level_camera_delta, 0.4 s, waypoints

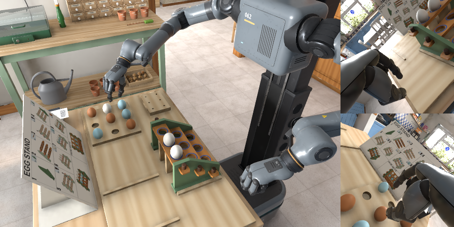R -258 647 916, -15 97 -21, -58 -26 -77, 29, tips 17 15 123, 26 78 125, 6 44 75, -13 40 67. L 231 658 446, -13 99 -3, 98 13 14, 10, tips 17 -27 123, 25 -64 125, 6 -44 75, -13 -40 66. Base. Camera 812, -1 63 77, 100 2 0

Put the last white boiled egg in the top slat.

R426565579500500500499t500499500i500500500m500500500r500500499 L500500500500500500499t500500500i500499500m500500500r500500500
